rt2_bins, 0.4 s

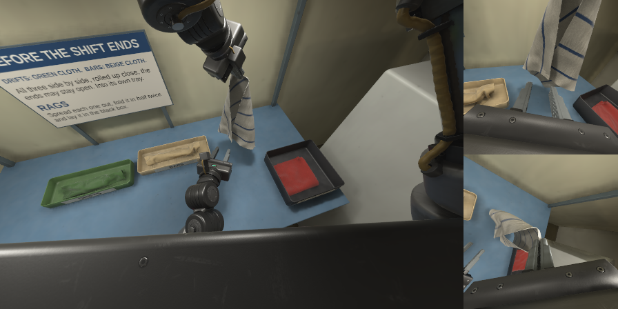R 558 -47 422, 48 -40 -78, 58 -52 63, 2. L 452 15 176, 91 -28 -30, -29 -96 -1, 35. Base. Head -3 57. Camera 120 -4 672, 54 -3 -84, -5 -100 0

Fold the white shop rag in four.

0 134 128 126 128 127 116 255 137 116 130 126 125 143 175 128 128 128 128 128
